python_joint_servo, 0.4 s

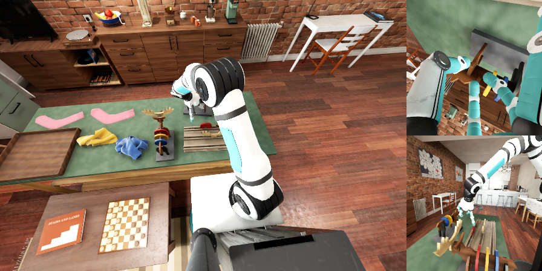R joints -25 40 93 -46 49 19, 689 133 208, 32 -44 -84, 80 60 -1, 31, tips 0 -23 147, 112 -36 130, 13 19 146, -14 19 146, -112 -36 129. Torso joints 763. Camera 41 181 896, 51 -6 -86, -11 -99 0
arm.servo_j([-0.430, 0.694, 1.626, -0.795, 0.855, 0.339])
arm.gripper.move(0.031)
arm.move_thumb(0.000, -0.023, 0.147)
arm.move_index(0.112, -0.036, 0.130)
arm.move_middle(0.013, 0.019, 0.146)
arm.move_ring(-0.014, 0.019, 0.146)
arm.move_little(-0.112, -0.036, 0.129)
torso.move(0.763)

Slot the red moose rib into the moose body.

arm.servo_j([-0.437, 0.744, 1.592, -0.693, 0.979, 0.541])
arm.move_thumb(0.000, -0.024, 0.146)
arm.move_index(0.114, -0.037, 0.129)
arm.move_ring(-0.014, 0.019, 0.147)
